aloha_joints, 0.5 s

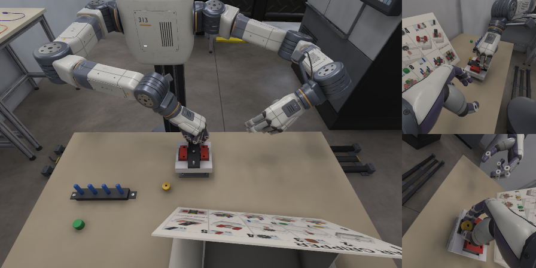R joints 88 8 -90 78 98 -54 -17, 538 143 93, 0 0 -100, 12 99 0, 17, tips 15 30 124, 24 62 125, 7 62 125, -10 40 61, -21 40 55. L joints 71 64 -59 76 125 -85 -22, 530 334 167, -41 -41 -82, -71 71 0, 47, tips 15 -16 124, 23 -78 125, 6 -78 125, -10 -40 66, -21 -39 60. Torso joints 626. Camera 980 152 607, -67 2 -74, 2 100 1
[1.235, 1.113, -1.030, 1.319, 2.182, -1.488, -0.377, 0.49, 0.015, -0.016, 0.124, 0.023, -0.078, 0.125, 0.006, -0.078, 0.125, -0.010, -0.040, 0.066, -0.021, -0.039, 0.060, 1.529, 0.145, -1.566, 1.354, 1.713, -0.937, -0.305, 0.18, 0.015, 0.030, 0.124, 0.024, 0.062, 0.125, 0.007, 0.062, 0.125, -0.010, 0.040, 0.061, -0.021, 0.040, 0.055, 0.626]

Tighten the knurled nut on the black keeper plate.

[1.237, 1.113, -1.031, 1.319, 2.182, -1.489, -0.377, 0.49, 0.015, -0.016, 0.124, 0.023, -0.078, 0.126, 0.006, -0.078, 0.125, -0.010, -0.040, 0.065, -0.021, -0.039, 0.060, 1.540, 0.115, -1.588, 1.588, 1.013, -1.157, 0.986, 0.02, 0.018, 0.057, 0.114, 0.022, 0.049, 0.120, 0.006, 0.049, 0.120, -0.010, 0.041, 0.057, -0.021, 0.040, 0.052, 0.625]
